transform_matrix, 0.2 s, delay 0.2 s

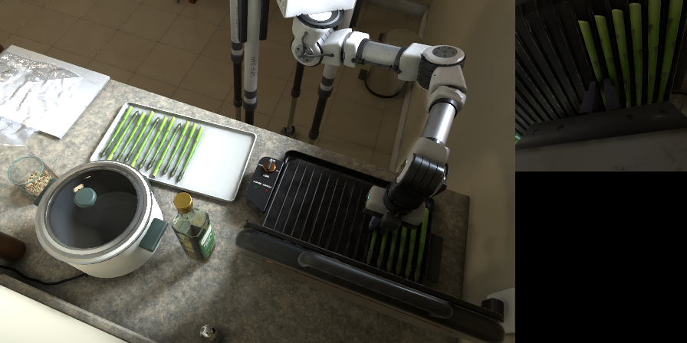R 799 -12 994, 4 -3 -100, 56 83 0, 13. Base. Camera 1008 -377 1756, -47 14 -87, 24 97 3
matrix: -0.826 0.562 0.044 0.799 0.562 0.827 -0.030 -0.012 -0.054 0.000 -0.999 0.994; gripper: 0.013
base: 0.000 0.000 0.000

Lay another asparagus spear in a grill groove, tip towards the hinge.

matrix: -0.830 0.556 0.046 0.748 0.555 0.831 -0.030 -0.073 -0.055 0.001 -0.998 1.019
